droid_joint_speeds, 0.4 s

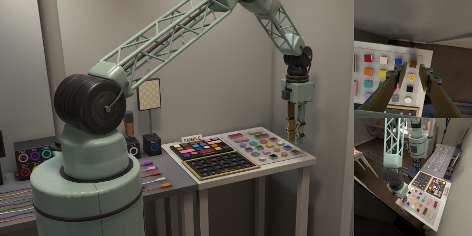R joints -22 63 72 -1 46 24, 924 356 78, -1 -1 -100, -2 -100 1, 40. Torso joints 226. Base. Camera -183 -1168 795, 34 88 -32, 93 -37 -4

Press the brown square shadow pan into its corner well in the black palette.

[0.00, 0.01, -0.01, 0.01, 0.00, -0.01, 0.77, 0.000, 0.000, 0.000, 0.000]
